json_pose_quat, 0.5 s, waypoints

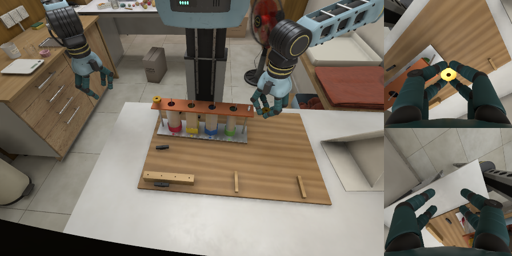R 336 -328 194, -1 0 -100, -91 41 1, 45, tips 19 -31 131, 19 31 131, -19 30 131, -19 -30 131. L 356 239 177, 1 1 -100, 60 80 1, 2, tips 19 9 130, 19 -8 129, -19 -8 130, -19 11 130. Base. Camera 816 97 608, -63 -14 -76, -16 99 -4
{"right": {"position": [0.336, -0.328, 0.194], "rotation": [0.005, 0.545, -0.838, -0.001], "gripper": 0.045, "thumb": [0.019, -0.031, 0.131], "index": [0.019, 0.031, 0.131], "middle": [-0.019, 0.030, 0.131], "ring": [-0.019, -0.030, 0.131]}, "left": {"position": [0.356, 0.239, 0.177], "rotation": [0.001, 0.318, 0.948, 0.007], "gripper": 0.002, "thumb": [0.019, 0.009, 0.130], "index": [0.019, -0.008, 0.129], "middle": [-0.019, -0.008, 0.130], "ring": [-0.019, 0.011, 0.130]}, "base": [0.000, 0.000, 0.000]}

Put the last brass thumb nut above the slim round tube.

{"right": {"index": [0.019, 0.030, 0.131], "middle": [-0.019, 0.031, 0.131], "ring": [-0.019, -0.031, 0.131]}, "left": {"position": [0.333, 0.191, 0.193], "rotation": [0.001, 0.067, 0.998, 0.005], "gripper": 0.000, "thumb": [0.019, 0.008, 0.129], "index": [0.019, -0.005, 0.128], "middle": [-0.019, -0.004, 0.128], "ring": [-0.019, 0.006, 0.128]}}
